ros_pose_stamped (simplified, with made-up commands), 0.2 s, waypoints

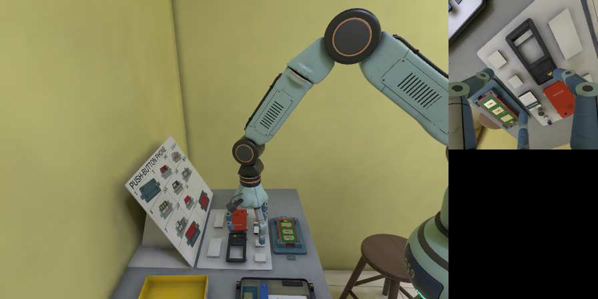R 458 -135 66, -1 0 -100, 42 -91 0, 109, tips 0 -62 147, 54 32 146, -54 31 147. Base. Camera 449 570 573, 11 -93 -34, -99 -9 -6
pose: {position: {x: 0.4581, y: -0.1350, z: 0.0662}, orientation: {x: -0.976, y: -0.218, z: 0.006, w: 0.001}}
gripper: {position: 0.1087}
thumb: {thumb_x: 0.0000, thumb_y: -0.0623, thumb_z: 0.1468}
index: {index_x: 0.0542, index_y: 0.0315, index_z: 0.1464}
middle: {middle_x: -0.0537, middle_y: 0.0312, middle_z: 0.1465}
base: {forward: 0.0000, left: 0.0000, turn_left: 0.000}

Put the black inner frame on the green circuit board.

pose: {position: {x: 0.4753, y: -0.1284, z: 0.0652}, orientation: {x: -0.939, y: -0.343, z: 0.002, w: -0.001}}
gripper: {position: 0.1094}
thumb: {thumb_x: 0.0000, thumb_y: -0.0625, thumb_z: 0.1468}
index: {index_x: 0.0545, index_y: 0.0317, index_z: 0.1464}
middle: {middle_x: -0.0541, middle_y: 0.0313, middle_z: 0.1465}
